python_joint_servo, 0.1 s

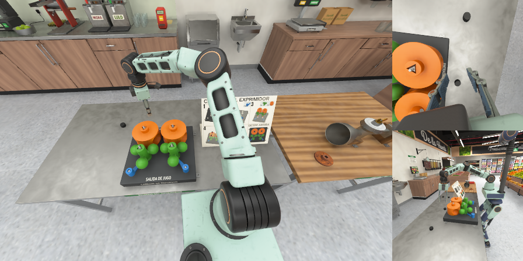R joints 1 62 63 71 -58 70 -47, 590 331 137, 12 8 -99, 95 29 14, 56. Torso joints 373. Base. Camera -6 125 671, 60 -8 -80, -13 -99 0
arm.servo_j([0.014, 1.086, 1.107, 1.235, -1.008, 1.219, -0.825])
arm.gripper.move(0.056)
torso.move(0.373)
base.move(0.000, 0.000, 0.000)

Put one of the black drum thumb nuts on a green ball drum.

arm.servo_j([0.081, 1.156, 1.126, 1.218, -1.048, 1.250, -1.119])
torso.move(0.372)
